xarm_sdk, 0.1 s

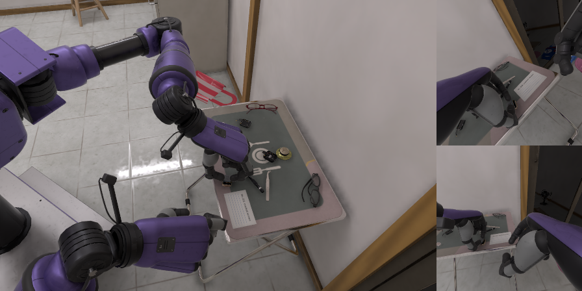R 749 344 87, -22 60 -77, 93 36 2, 19, tips 29 50 196, 29 115 198, 11 76 130, -17 70 115, -38 68 104. L 737 535 22, 5 -2 -100, -87 -48 -3, 4, tips 29 -60 196, 31 -102 198, 11 -79 110, -18 -74 98, -39 -73 89. Camera 1003 58 844, -35 54 -76, 84 54 0
right.set_servo_cartesian([749.0, 343.6, 87.0, 178.7, -40.0, 112.2])
right.set_gripper_position(97)
right.move_thumb(29.4, 49.9, 195.7)
right.move_index(29.2, 115.0, 198.2)
right.move_middle(10.8, 75.8, 129.9)
right.move_ring(-17.1, 70.2, 115.3)
right.move_little(-37.6, 67.9, 104.5)
left.set_servo_cartesian([737.4, 535.5, 22.5, -178.1, -2.2, -61.1])
left.set_gripper_position(22)
left.move_thumb(29.4, -60.0, 195.6)
left.move_index(30.9, -102.3, 197.7)
left.move_middle(11.1, -78.7, 109.8)
left.move_ring(-17.9, -74.4, 98.1)
left.move_little(-38.8, -73.0, 89.1)

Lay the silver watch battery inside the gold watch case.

right.set_servo_cartesian([749.1, 343.8, 87.0, 178.7, -40.0, 112.2])
right.set_gripper_position(98)
right.move_thumb(29.5, 49.2, 195.7)
right.move_index(28.9, 114.1, 197.8)
right.move_middle(10.4, 76.7, 130.1)
right.move_ring(-17.2, 70.3, 115.3)
right.move_little(-37.3, 67.9, 104.2)
left.set_servo_cartesian([736.7, 535.8, 16.3, -178.1, -2.2, -60.6])
left.set_gripper_position(1)
left.move_thumb(29.4, -64.0, 194.4)
left.move_index(31.6, -97.9, 195.7)
left.move_middle(11.2, -78.8, 109.7)
left.move_ring(-18.4, -75.0, 97.5)
left.move_little(-37.7, -72.4, 88.8)
